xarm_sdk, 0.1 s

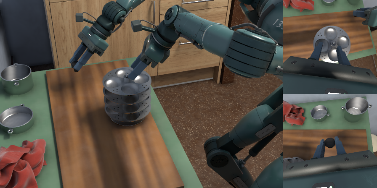R 701 -126 906, 64 29 -71, 42 -91 0, 30. L 518 32 974, 56 -12 -82, -21 -98 -1, 44. Base. Camera 581 986 1611, -7 -79 -60, -100 9 0
right.set_servo_cartesian([701.4, -125.8, 906.3, 179.8, -45.0, 24.8])
right.set_gripper_position(234)
left.set_servo_cartesian([517.9, 31.6, 973.6, -179.6, -35.1, -12.4])
left.set_gripper_position(341)
base.move(0.0, 0.0, 0.0)

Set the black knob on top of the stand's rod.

right.set_servo_cartesian([663.2, -93.0, 935.0, 180.2, -44.6, 29.8])
right.set_gripper_position(0)
left.set_servo_cartesian([519.0, 77.8, 975.7, -179.6, -35.0, -12.3])
base.move(-0.1, -0.2, 0.0)
